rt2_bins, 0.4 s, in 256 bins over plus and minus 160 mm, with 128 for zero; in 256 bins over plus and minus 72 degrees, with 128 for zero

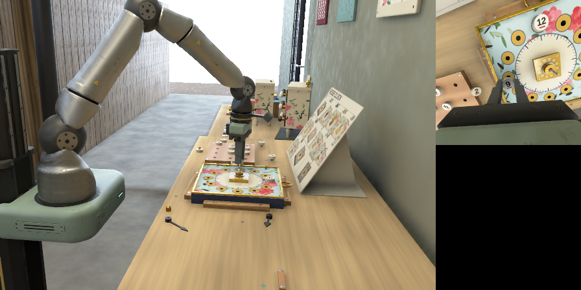R 487 260 66, 0 0 -100, -21 -98 0, 25. Base. Camera 519 -937 453, -8 96 -28, 100 9 3

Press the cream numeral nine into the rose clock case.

0 129 127 126 128 128 128 254 128 128 128
